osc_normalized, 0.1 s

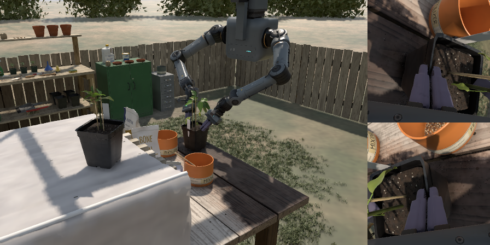R 508 -92 1078, 50 34 -79, -5 -91 -42, 6. L 515 48 1078, 46 -46 -76, -5 -87 49, 7. Base. Camera 1907 1279 1839, -66 -66 -36, -71 71 0

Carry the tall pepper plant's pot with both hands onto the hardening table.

[-0.002, 0.003, 0.099, 0.000, 0.000, 0.000, 0.99, 0.000, -0.001, 0.098, 0.000, 0.000, 0.000, 1.00, 0.000, 0.000, 0.000]
